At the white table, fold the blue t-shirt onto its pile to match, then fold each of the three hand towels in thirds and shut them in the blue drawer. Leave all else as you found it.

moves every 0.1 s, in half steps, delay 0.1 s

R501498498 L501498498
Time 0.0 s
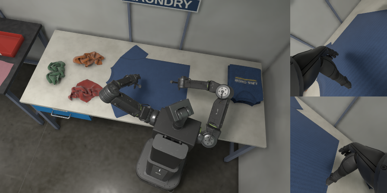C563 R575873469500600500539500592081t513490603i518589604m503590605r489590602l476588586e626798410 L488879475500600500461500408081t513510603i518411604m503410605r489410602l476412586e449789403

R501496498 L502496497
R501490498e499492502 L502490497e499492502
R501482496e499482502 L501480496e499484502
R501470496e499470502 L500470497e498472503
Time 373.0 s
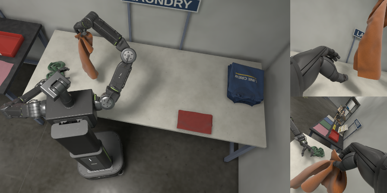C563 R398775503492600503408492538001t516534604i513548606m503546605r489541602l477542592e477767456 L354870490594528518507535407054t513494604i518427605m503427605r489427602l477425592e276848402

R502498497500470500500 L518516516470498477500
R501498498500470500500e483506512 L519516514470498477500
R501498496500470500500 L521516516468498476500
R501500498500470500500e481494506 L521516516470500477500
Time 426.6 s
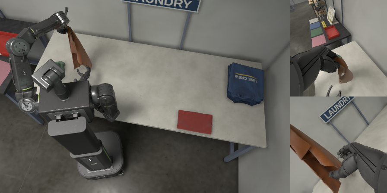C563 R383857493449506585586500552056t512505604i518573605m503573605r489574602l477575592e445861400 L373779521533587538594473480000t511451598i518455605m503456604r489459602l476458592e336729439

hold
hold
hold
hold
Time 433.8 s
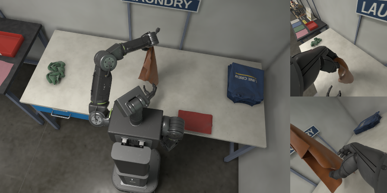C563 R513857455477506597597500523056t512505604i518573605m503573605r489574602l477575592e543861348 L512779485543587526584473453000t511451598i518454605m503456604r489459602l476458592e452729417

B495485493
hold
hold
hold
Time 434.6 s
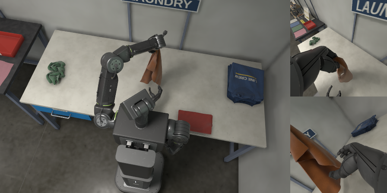C563 R521857451479507598598500521056t512505604i518573605m503573605r489574602l477575592e550861343 L520779481543586525583472451000t511451598i518454605m503456604r489459602l476458592e460729414

hold
hold
hold
hold
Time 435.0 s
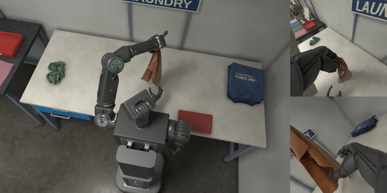C563 R521857451479507598598500521056t512505604i518573605m503573605r489574602l477575592e550861343 L521779481543586525583473451000t511451598i518454605m503456604r489459602l476458592e460729414

hold
hold
hold
R521498488494488495500 L506502499
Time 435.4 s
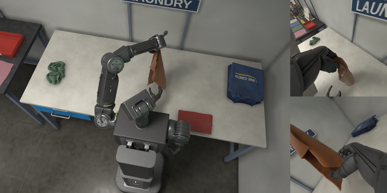C563 R521857451479507598598500521056t512505604i518573605m503573605r489574602l477575592e550861343 L521779481543586525583473451000t511451598i518454605m503456604r489459602l476458592e460729414

R542498477489474492500i500499500m500499500r500499500l500499500 L511506498
R561496465484464488500 L520508497
R567496460482460487500t500501500 L524510495
R567494460481458486500l499503499 L524510495
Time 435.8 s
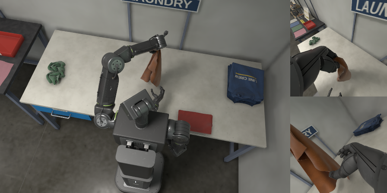C563 R526858448469512594595498531055t512505604i518573605m503573605r489573602l477573592e559860339 L522780481543586525583472451000t511451598i518454605m503456604r489459602l476458592e461729415

R564494461481458486500i500499500r500499500l500502499e646450472 L521510498
R563492462481458486500t500501500m500499500l500503499 L517510500e514520515
R562494464481458486500i500499500l500501499 L517510500e511522518
R562494464481458486500t500501500l499502499 L518510499e510524520
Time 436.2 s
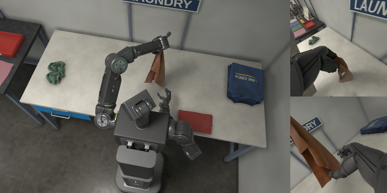C563 R536858442450525583585495552054t513506604i518572605m503572605r490572602l478572593e581853333 L526782481543587525583473451000t511451598i518454605m503456604r489459602l476458592e464731416

R562496464481458486500i500499500r500499500 L518508499e511522516
R562494464481458486500t500501500m500499500 L518510499e512522514
R562494464481458486500m501500500l499502499 L518508499501502498500e513522512
R562494464481458486500t500501500m500499500 L517510498e513520512
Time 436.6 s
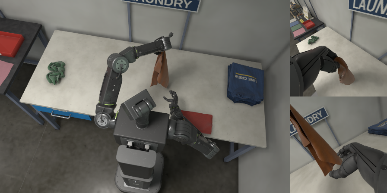C563 R546858436435538566570496571052t513507605i518571605m503572605r490572602l477571593e604837332 L529784481543587525583473451000t511451598i518454605m503456604r489459602l476458592e466735418

R560496467479460484500i500499500r500499500 L514512498e509522514
R548498473484464478500t500501500 L501524488497504500500e494518518
R533502480492468471500 L486536479496506502500e480506513
R519506484496472465500m500499500 L474548471495510504500e470500510
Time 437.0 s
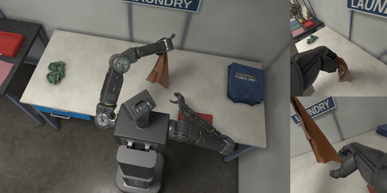C563 R556857431426550546553499585050t513508605i518570605m503571605r490571602l477570593e619816334 L532786481544586525582473450000t511451598i518454605m503456604r489459602l476458592e467738420

R515506486500472463500t500501500i500499500 L467552468495512504500e468496506
R512508487500474463500 L466552465495512504500
R514508488500472463500r500499500 L466554465495512504500
R512510487499474462500l500502499 L468554466494510505500
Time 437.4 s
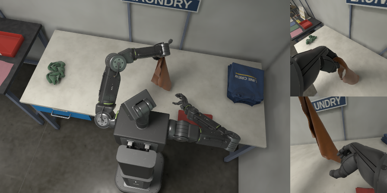C563 R559859428431564535538491592049t513508605i518570605m503570605r490571602l477570593e623807337 L529794477543588520580473447000t511451598i518454605m503456604r489459602l476458592e461737421

R512508487499472462500t500501500l500503499 L468554466494510505500
R510508487499472462500m500499500l499501499 L468554466492510504500
R510508487500472463500i500499500l499504499 L468554466493512502500
R510510487500474463500l499502499 L468554466494512505500
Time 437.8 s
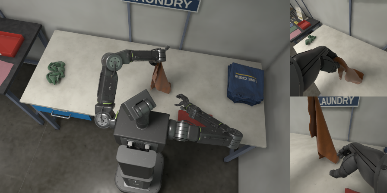C563 R562861426442577525521485597048t513509605i518569605m503570605r490570602l478569593e625801339 L524803471542589515578473443000t511451598i518454605m503456604r489459602l476458592e457737423

R510510487500474463500t500501500r500499500l499504498 L468554466494512505500
R510510487499474462500l500501499 L468554466494512505500e484506508
R508510486499472464500l499502499 L466554465494512505500e481508508
R501512488502476471500l499502499 L460558460494514505500e467520518
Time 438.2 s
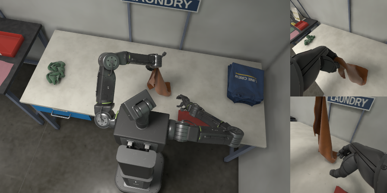C563 R564864424457589517501482598047t513510605i518568605m503569605r490569602l478569593e625798341 L519813465541591509574473439000t511451598i518454605m503456604r489459602l476458592e452738424

R491512488504480478500l499502498 L454560451494516505500e460526520
R483514490506484485500 L449564447495520506500
R480512490507486488500l500499499 L447564443495522506500
R480514490507488490500l500501499 L447566443495522506500
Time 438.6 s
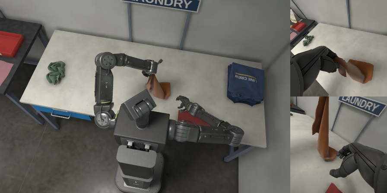C563 R564866423466593514489481598046t513510605i518568605m503569605r490569602l477569592e625799341 L513822459539592504570473434000t511451598i518454605m503456604r489459602l476458592e447741426

R480514490506488492500l500501500 L447566443494522508500
R480514490506488492500 L447566443494520508500e466534519
R479514492507486490500 L447566443494520508500e463542522
R479514492507486490500 L447566443495520506500e462550524
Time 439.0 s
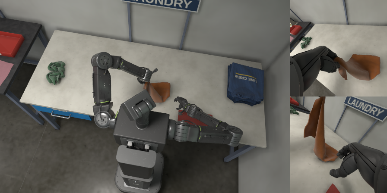C563 R562868422470594515481478596046t513510605i518568605m503569605r490569602l477571592e625801342 L505833450535593497563474427000t511451598i518454605m503456604r489459602l476458592e442744428

R477516490507486490500 L446568442495522506500e459558524
R480516490507486490500 L446568442495522506500e464556521
R480514490509488492500 L451564446494520508500
R486508492506490495500 L463544460495514506500
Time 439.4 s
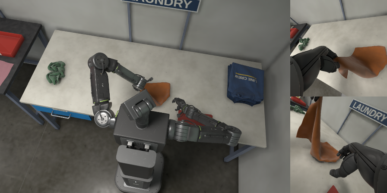C563 R559871420473595517473476593046t513510605i518568605m503569605r490569602l477571592e624803343 L497844441531595491555474420000t511451598i518454605m503456604r489459602l476458592e436753432

L479524474
L491508488499504502500
hold
hold
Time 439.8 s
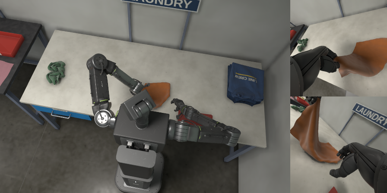C563 R557872420475595519468474591046t513510605i518568605m503569605r490569602l477571592e624805343 L493849436528595487550474418000t511451598i518454605m503456604r489459602l476458592e434756433

hold
hold
hold
R496498499 L496500499
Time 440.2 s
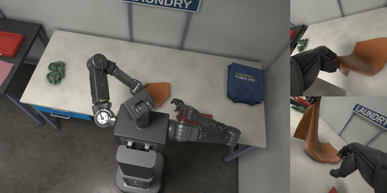C563 R557872420475595519468474591046t513510605i518568605m503569605r490569602l477571592e624805343 L493850436528595487550474417000t511451598i518454605m503456604r489459602l476458592e434756433

hold
hold
hold
L498498499
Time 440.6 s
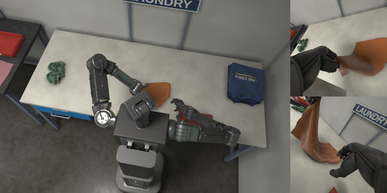C563 R557872420475595518468474591046t513510605i518568605m503569605r490569602l477571592e624805343 L492850436528595487550474418000t511451598i518454605m503456604r489459602l476458592e434756433

hold
hold
hold
hold
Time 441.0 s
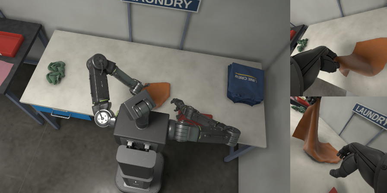C563 R557872420475595519468474591046t513510605i518568605m503569605r490569602l477571592e624805343 L492850436528595487550474418000t511451598i518454605m503456604r489459602l476458592e434756433

hold
hold
hold
L497500500 B499500500
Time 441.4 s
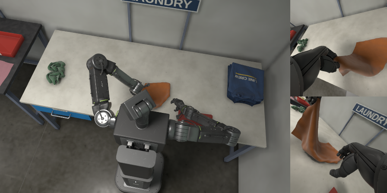C563 R557872420475595518468474591046t513510605i518568605m503569605r490569602l477571592e624805343 L492850436528595487550474418000t511451598i518454605m503456604r489459602l476458592e434756433

L498500503 B498500500
L500498507 B496500500
L500498510 B494500500
L500498513 B493500500
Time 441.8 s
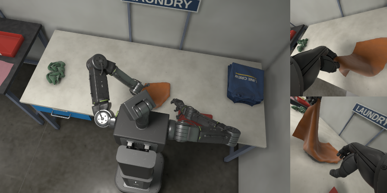C563 R557872419475595518468474591046t513510605i518568605m503569605r490569602l477571592e624805342 L492850436528595487550474418000t511451598i518454605m503456604r489459602l476458592e433757432

L501498516 B492500500
L502498521 B491500500
L504500525 B489500500
L504500528 B488500500
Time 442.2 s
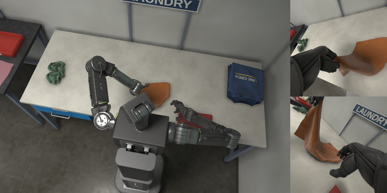C563 R556872416475595518468474591046t513510605i518568605m503569605r490569602l477571592e623805339 L492850436528595487550474418000t511451598i518454605m503456604r489459602l476458592e432757429

L506498529501500498500 B487500500
L504498531 B487500500
L505498534 B486500500
L504500538e504498501 B485500500
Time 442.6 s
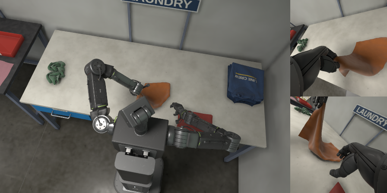C563 R555872411475595519468474591046t513510605i518568605m503569605r490569602l477571592e622805334 L492850435528595487550474418000t511451598i518454605m503456604r489459602l476458592e431757424

L506498539e509500502 B484500499
R498498496 L506498542 B483500499
L506498542 B483500500
L506498542 B482500500
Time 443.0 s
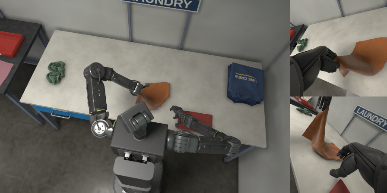C563 R554872404475595519468474591046t513510605i518568605m503569605r490569602l477571592e621805327 L492850435528595487550474417000t511451598i518454605m503456604r489459602l476458592e431758418

L508498543 B482500500
L508498543 B482500500
L508498543 B483500500
L507500545 B483500500
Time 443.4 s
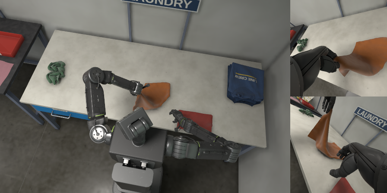C563 R553872397475595519468474591046t513510605i518568605m503569605r490569602l477571592e620805320 L492850435528595487550474417000t511451598i518454605m503456604r489459602l476458592e430759412

L505500544 B483500500
L506498542e515506504 B483500500
L504498541 B484500500
L506498539 B484500500
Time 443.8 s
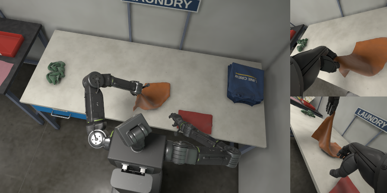C563 R551872390475595519468474591046t513510605i518568605m503569605r490569602l477571592e618805313 L492850436528595487550474417000t511451598i518454605m503456604r489459602l476458592e430761405

L504498538 B485500500
L505498536 B486500500
L505498534 B487500500
L504498531 B488500500
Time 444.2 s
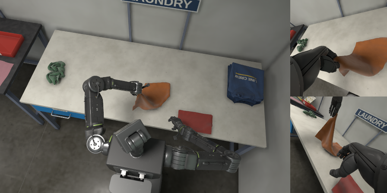C563 R550872384475595519468474591046t513510605i518568605m503569605r490569602l477571592e617805307 L492850436528595487550474417000t511451598i518454605m503456604r489459602l476458592e431762400

L505498526 B489500499
L503498522 B490500499
L502500521 B492500500
L501500518 B493500501
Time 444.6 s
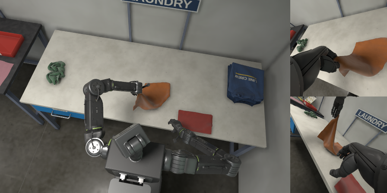C563 R549872378475595519468474591046t513510605i518568605m503569605r490569602l477571592e616805301 L493850436528595487550474417000t511451598i518454605m503456604r489459602l476458592e432764395

L501500516 B494500500
L500500513 B496500500
B497500500
hold
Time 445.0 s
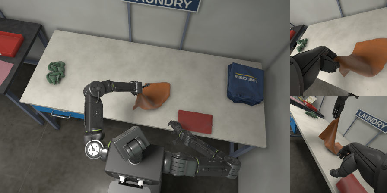C563 R549872377475595519468474591046t513510605i518568605m503569605r490569602l477571592e616805300 L493850437528595487550474417000t511451598i518454605m503456604r489459602l476458592e432765394

L497498500
hold
hold
hold
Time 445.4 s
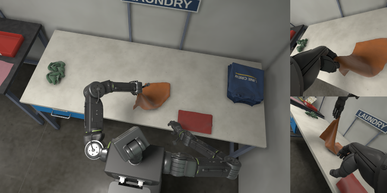C563 R549872376475595519468474591046t513510605i518568605m503569605r490569602l477571592e616805299 L493850437528595487550474417000t511451598i518454605m503456604r489459602l476458592e432765393

R497500498
R497506498e499508502 L498498496e500504500
R497512498e499516502 Le498508499
R498522499e500524503 Le497512498
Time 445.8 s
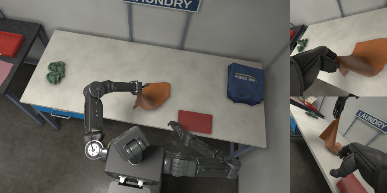C563 R549872376475595519468474591046t513510605i518568605m503569605r490569602l477571592e616805299 L493850437528595487550474417000t511451598i518454605m503456604r489459602l476458592e432765393

R498530499e502532501 Le495516494
R498536499e502540501 L498496499e493520492
R500542497e500546500 Le493522492
R498548496e500550500 Le492526491
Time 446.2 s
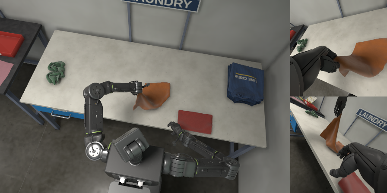C563 R549878376475595519468474591046t513510605i518568605m503569605r490569602l477571592e616811299 L493850437528595487550474417000t511451598i518454605m503456604r489459602l476458592e431768392

R498552496e499554502 Le492528491
R497556498e500556503 Le492530491
R498554499e499558502 Le492530491
R498554499e499556502 Le493530490
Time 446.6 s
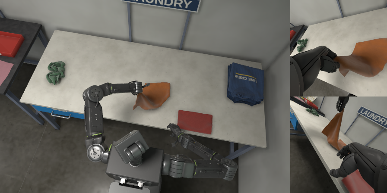C563 R549886376475595519468474591046t513510605i518568605m503569605r490569602l477571592e616817299 L493849437528595487550474417000t511451598i518454605m503456604r489459602l476458592e430771391

R498552499e499554502 L497500498e493532490
R497548498e500552503 Le494530491
R497542498e500546503 Le496528492
R497536498e502538501 Le498524493
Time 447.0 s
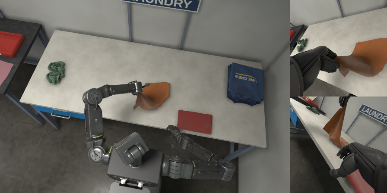C563 R549894376475595519468474591046t513510605i518568605m503569605r490569602l477571592e616826299 L493850437528595487550474417000t511451598i518454605m503456604r489459602l476458592e428776389

R498528499e500530500 Le499520494
R498520499 L498500499
hold
hold
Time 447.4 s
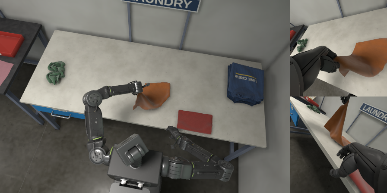C563 R549899376475595519468474591046t513510605i518568605m503569605r490569602l477571592e616831299 L493849437528595487550474417000t511451598i518454605m503456604r489459602l476458592e428779388

hold
L497500498
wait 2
R493494500504510511500 L508496493
R487490500507520520500 L518494489500498500500
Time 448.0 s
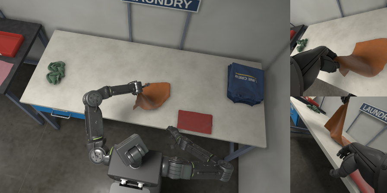C563 R549899376475595519468474591046t513510605i518568605m503569605r490569602l477571592e616832299 L493850437528595487550474417000t511451598i518454605m503456604r489459602l476458592e428779388

R480486500511530528500 L528492486
R480486500513532532500 L532490484500498500500
R479484502514534535500 L532490484500498500500
R479484502514534535500 L532492484500498500500
